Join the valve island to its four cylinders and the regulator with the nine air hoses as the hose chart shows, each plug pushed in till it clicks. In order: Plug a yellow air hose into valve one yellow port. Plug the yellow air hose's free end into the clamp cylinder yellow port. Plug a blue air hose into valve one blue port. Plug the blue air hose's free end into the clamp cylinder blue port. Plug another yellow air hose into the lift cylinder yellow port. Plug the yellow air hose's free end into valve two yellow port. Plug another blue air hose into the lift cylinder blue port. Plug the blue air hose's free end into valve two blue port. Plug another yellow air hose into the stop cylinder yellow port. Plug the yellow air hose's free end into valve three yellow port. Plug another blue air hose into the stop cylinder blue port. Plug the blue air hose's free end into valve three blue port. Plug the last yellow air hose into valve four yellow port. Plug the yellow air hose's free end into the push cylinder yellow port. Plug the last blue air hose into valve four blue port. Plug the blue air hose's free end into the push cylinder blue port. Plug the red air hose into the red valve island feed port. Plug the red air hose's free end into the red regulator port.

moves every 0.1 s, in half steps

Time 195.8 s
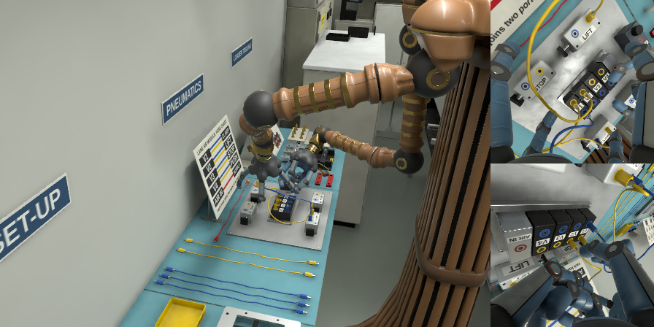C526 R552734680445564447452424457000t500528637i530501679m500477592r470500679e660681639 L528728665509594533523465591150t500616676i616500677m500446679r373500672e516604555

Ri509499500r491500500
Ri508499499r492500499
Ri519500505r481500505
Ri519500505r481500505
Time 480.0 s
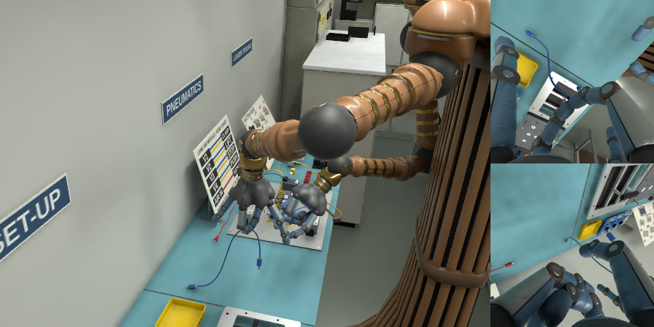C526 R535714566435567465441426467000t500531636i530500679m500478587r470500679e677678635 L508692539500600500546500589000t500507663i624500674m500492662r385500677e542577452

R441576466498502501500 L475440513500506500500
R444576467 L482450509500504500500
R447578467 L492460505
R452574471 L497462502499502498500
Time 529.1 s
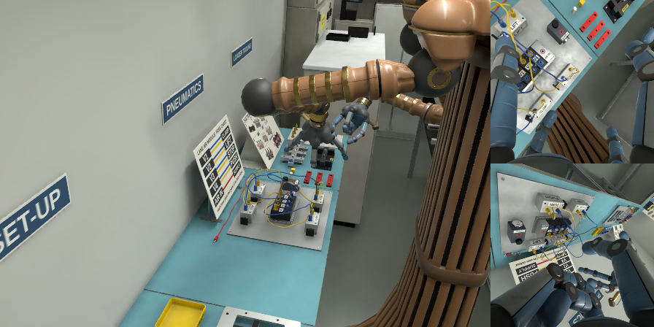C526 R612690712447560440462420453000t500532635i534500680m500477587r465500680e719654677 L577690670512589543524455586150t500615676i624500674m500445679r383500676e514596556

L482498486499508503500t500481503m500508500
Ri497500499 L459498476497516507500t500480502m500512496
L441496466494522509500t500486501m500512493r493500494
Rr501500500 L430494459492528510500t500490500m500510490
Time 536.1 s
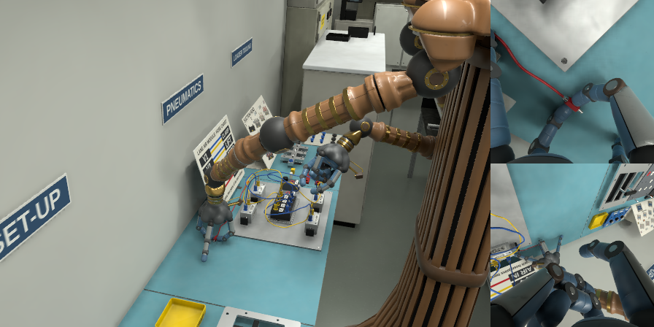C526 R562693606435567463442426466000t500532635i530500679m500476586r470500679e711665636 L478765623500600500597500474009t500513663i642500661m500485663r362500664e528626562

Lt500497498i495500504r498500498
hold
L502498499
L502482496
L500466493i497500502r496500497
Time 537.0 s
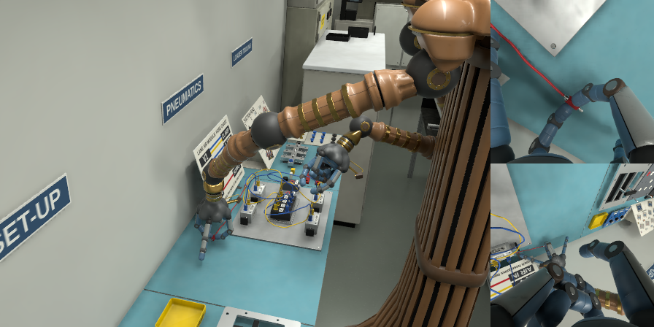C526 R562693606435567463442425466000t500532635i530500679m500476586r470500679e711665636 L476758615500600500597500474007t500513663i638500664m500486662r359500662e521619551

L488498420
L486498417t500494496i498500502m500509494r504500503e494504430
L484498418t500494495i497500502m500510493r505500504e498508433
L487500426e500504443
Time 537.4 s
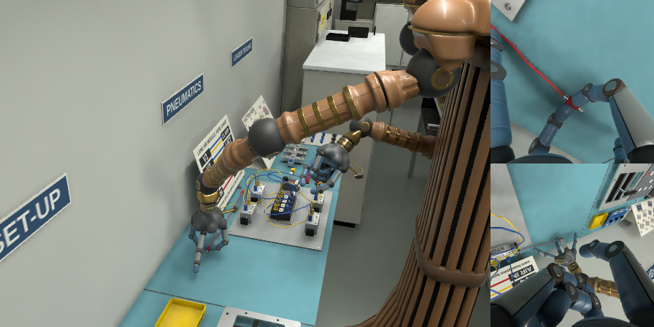C526 R562693606435567463442426466000t500532635i530500679m500476587r470500679e711664636 L473759598500600500597500474006t500512663i636500666m500486662r362500665e519618536

L488500439t500493494i499500500m500511492r504500503
L492502453t500492494i499500501m500512491
L495514470
L499524484t500491493i497500502m500514490r502500501
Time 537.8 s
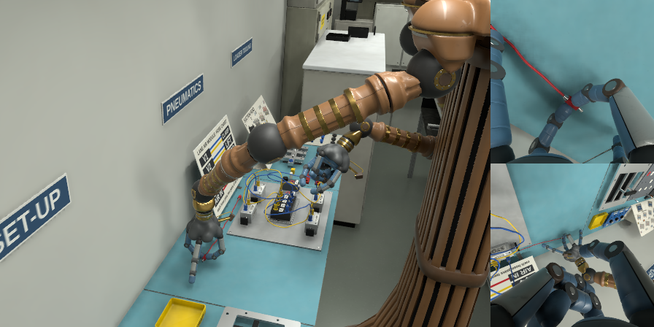C526 R562693606435567463442426466000t500532635i530500679m500476586r470500679e711664636 L470760587500600500596500474006t500512663i634500667m500486662r366500667e520619529

L504518495i498500501
Lm500515489r502500501
L502498499t500490492i498500501m500516488r503500502
hold
Lt500489491i497500502m500517487
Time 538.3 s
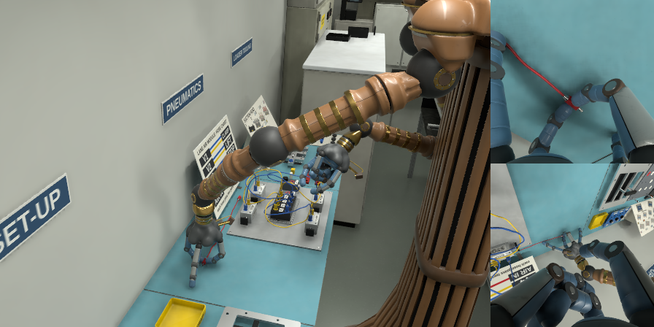C526 R562693606435567463442426466000t500532635i530500679m500476586r470500679e711664636 L470763586500600500597500474006t500512663i632500668m500486663r370500670e521621529

Lt500495494i501500499m500510491r497500498
Lt500506498i509500494m500497497r489500492
Lt500514501i513500490m500488500r485500488
Lt500514502i511500491m500485502r488500490
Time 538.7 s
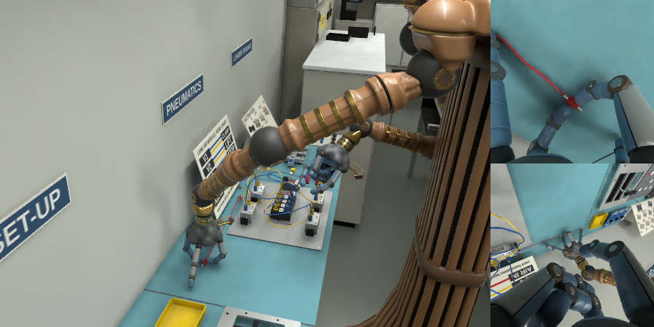C526 R562693606435567463442426466000t500532635i530500679m500476586r470500679e711665636 L470763586500600500597500474022t500522662i642500661m500480661r358500661e521621529

Lm500489503
Lt500503500i505500496m500496501
hold
Lt500499500i503500497
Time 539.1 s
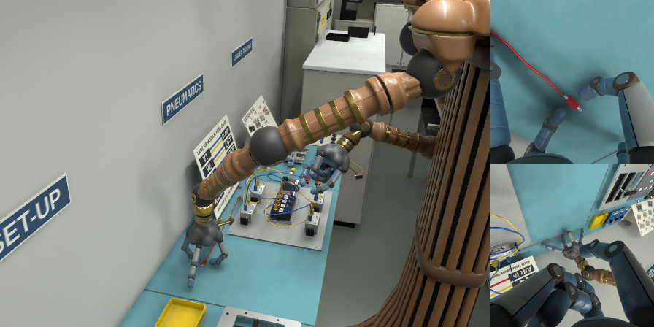C526 R562693606435567463442426466000t500532635i530500679m500476587r470500679e711664636 L470763586500600500597500474034t500527663i646500658m500473663r355500657e521621530

hold
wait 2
L503494501
L503472501
L502448503
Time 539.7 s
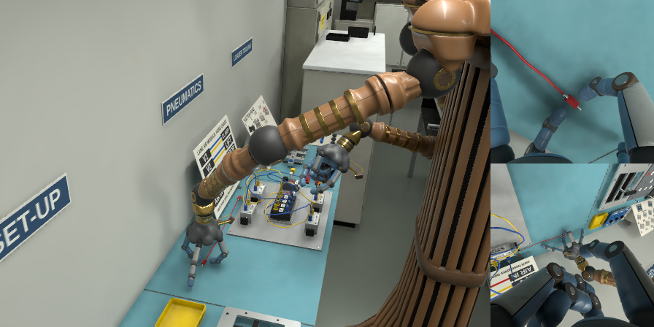C526 R562693606435567463442426466000t500532635i530500679m500476586r470500679e711665636 L470761586500600500597500474034t500526663i646500657m500473663r354500657e520619528

L507438519
L516442542
L523464571
L527490589
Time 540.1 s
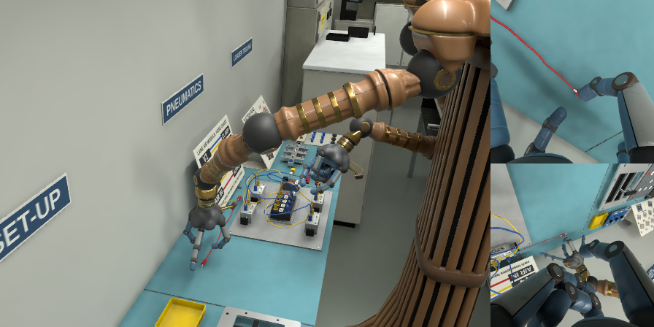C526 R562693606435567463442426466000t500532635i530500679m500476586r470500679e711664636 L472750595500600500597500474034t500526663i646500657m500473663r354500657e516610529

L531504591
L526504583
L522502566
L518502548
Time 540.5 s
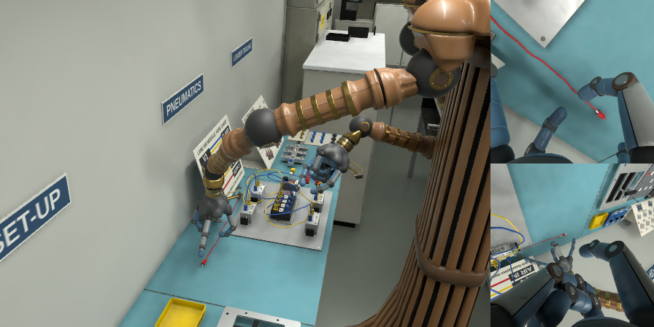C526 R562693606435567463442426466000t500532635i530500679m500476586r470500679e711664636 L478751613501600499597499474034t500526663i646500657m500473663r354500657e518613543

L510500524
L504498507
hold
hold
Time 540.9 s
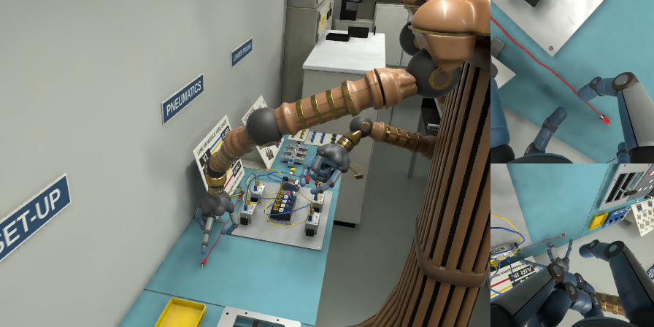C526 R562693606435567463442426466000t500532635i530500679m500476586r470500679e711664636 L479751616500600500597500474034t500526663i646500657m500473663r354500657e518614546

Lt500497500m500503500
Lt500491500m500508500
Lt500498499i499500501m500503499r500500501
Lt500492494i495500504m500513492r502500502
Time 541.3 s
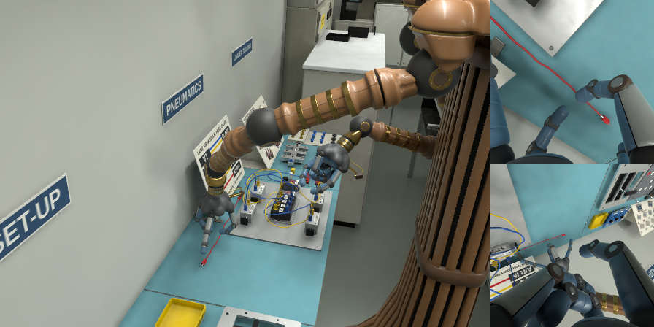C526 R562693606435567463442426466000t500532635i530500679m500476586r470500679e711664636 L479751616500600500597500474023t500521663i646500657m500478663r354500657e518614546

Lt500496500i500500501m500504500r500500501
Lt500497502
Lt500499503i503500498m500500504
Lt500494495i498500502m500510493r503500503
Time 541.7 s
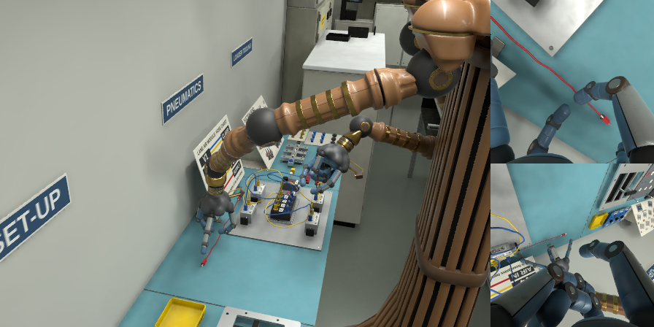C526 R562693606435567463442426466000t500532635i530500679m500476586r470500679e711664636 L479751616500600500597500474014t500517663i646500658m500483663r354500658e518614546

Rm500501515 Lt500499500i501500500m500501500r499500500
hold
Lm500496504r499500499
hold
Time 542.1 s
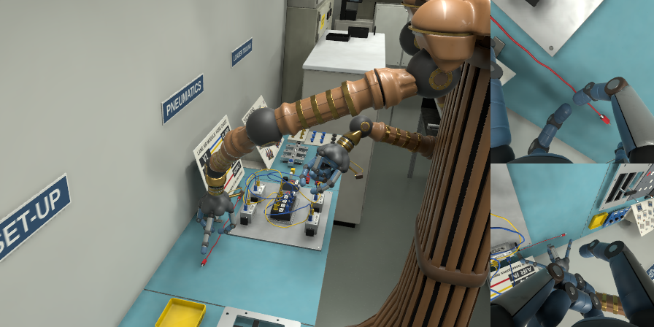C526 R562693606435567463442426466000t500532635i530500679m500476586r470500679e711664636 L479751616500600500597500474011t500515663i646500658m500484662r355500659e518614546

Lr499500499
L502500499
L501514497500496500500
L497530495500492500500
L496538493500492500500
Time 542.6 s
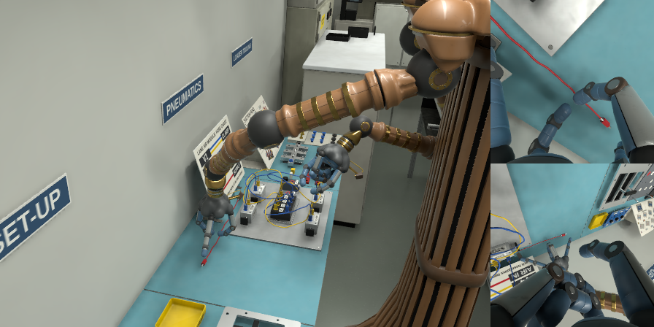C526 R562693606435567463442426466000t500532635i530500679m500476587r470500679e711664636 L478754615501600500597499477012t500516663i645500658m500484663r355500659e520617547

L499538494500492500500
L499532494501492502500
L498526497
L499522498499498503500
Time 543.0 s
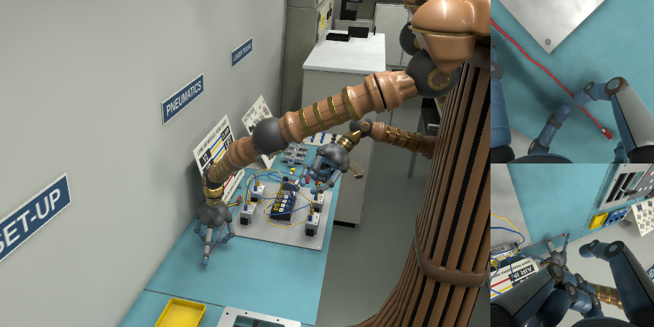C526 R562693606435567463442426466000t500532635i530500679m500476586r470500679e711664636 L477762614501600500598499482012t500516663i645500658m500484663r355500659e524623551

L504520500
L502510499
L502502499500500500500
hold
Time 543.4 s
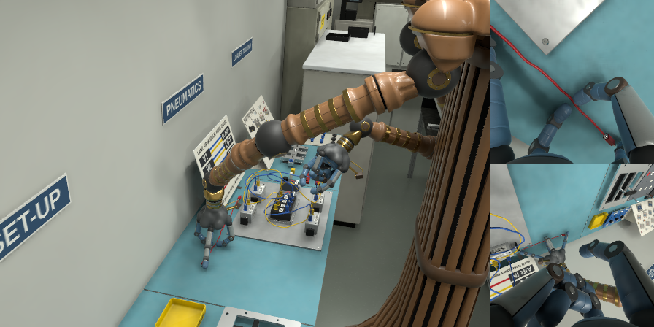C526 R562693606435567463442426466000t500532635i530500679m500476586r470500679e711664636 L477765614500600500598500482011t500515663i645500658m500484663r355500659e525625553

hold
Lt500498500m500502500
Lt500495500m500505500
hold
Lt500495500m500505500
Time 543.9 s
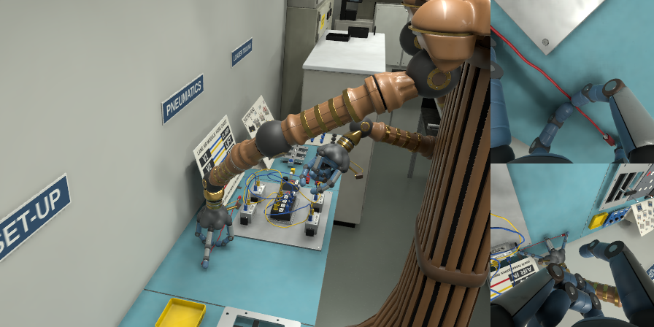C526 R562693606435567463442426466000t500532635i530500679m500476586r470500679e711664636 L477765614500600500598500482003t500511663i645500658m500488662r355500659e525625553

Lt500496500m500505500
Lt500496500
Lt500496500m500505501
Lt500495500m500506501
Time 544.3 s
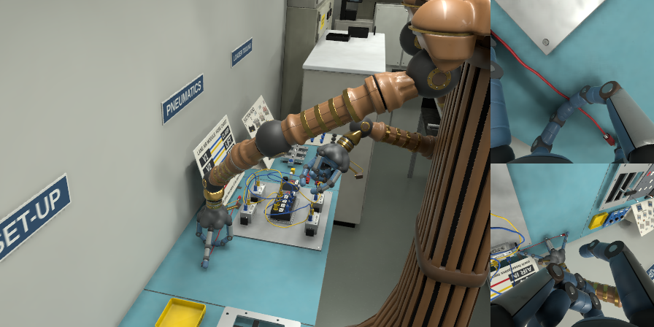C526 R562693606435567463442426466000t500532635i530500679m500476586r470500679e711664636 L477765614500600500598500482000t500508664i645500658m500492664r355500659e525625553

Lt500495496i500500499m500507495r499500499
Lt500486488i497500503m500519482r502500502
Lt500479480i494500505m500529470r506500505
Lt500477478i492500506m500532467r509500507
